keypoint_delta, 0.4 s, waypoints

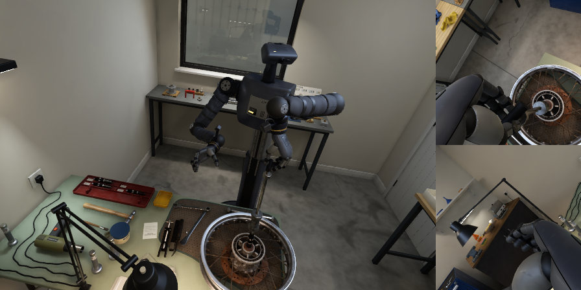R 21 678 874, 25 9 -96, -97 2 -25, 78, tips 15 0 124, 21 93 126, 4 93 125, -12 94 122, -28 95 107. L 251 530 716, -29 94 18, -79 -34 52, 9, tips 17 -35 124, 20 -60 125, 2 -58 126, -13 -56 121, -28 -55 110. Base. Camera 1157, 6 54 84, 99 -11 0

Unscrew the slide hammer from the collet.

R500499501505501501497500498t500499500i500500500m500500500r500500500l500500500 L506500519493504453484497478t501456473i500527486m503514493r501506498l500500500 B500500500
